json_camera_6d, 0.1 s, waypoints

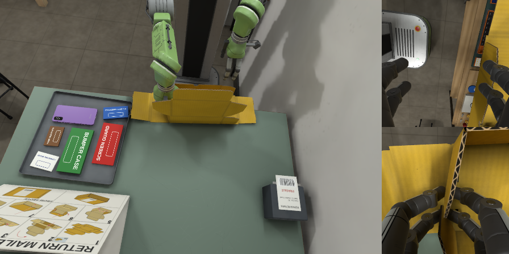R -101 -83 897, -9 41 91, 100 4 8, 0, tips 19 -5 146, 18 9 146, -18 7 146, -18 -7 146. L 156 -256 912, -11 42 90, 3 91 -41, 100, tips 18 58 147, 18 -58 147, -18 -58 146, -18 58 146. Base. Camera 808, 10 -41 -91
{"right": {"position": [-0.101, -0.083, 0.897], "rotation": [0.003, -0.909, 0.417, 0.996, 0.041, 0.083], "gripper": 0.000, "thumb": [0.019, -0.005, 0.146], "index": [0.018, 0.009, 0.146], "middle": [-0.018, 0.007, 0.146], "ring": [-0.018, -0.007, 0.146]}, "left": {"position": [0.156, -0.256, 0.912], "rotation": [0.994, 0.021, 0.106, 0.025, 0.910, -0.415], "gripper": 0.100, "thumb": [0.018, 0.058, 0.147], "index": [0.018, -0.058, 0.147], "middle": [-0.018, -0.058, 0.146], "ring": [-0.018, 0.058, 0.146]}, "base": [0.000, 0.000, 0.000]}

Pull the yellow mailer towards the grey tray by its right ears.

{"right": {"position": [-0.104, -0.081, 0.906], "rotation": [0.004, -0.912, 0.411, 0.995, 0.043, 0.086], "gripper": 0.000, "thumb": [0.019, 0.004, 0.142], "index": [0.018, -0.008, 0.139], "middle": [-0.018, -0.007, 0.140], "ring": [-0.018, 0.007, 0.140]}, "left": {"position": [0.156, -0.259, 0.914], "rotation": [0.995, 0.044, 0.091, -0.003, 0.913, -0.407], "gripper": 0.100, "thumb": [0.018, 0.058, 0.146], "index": [0.018, -0.058, 0.147], "middle": [-0.018, -0.058, 0.147], "ring": [-0.018, 0.058, 0.146]}, "base": [0.000, 0.000, 0.001]}
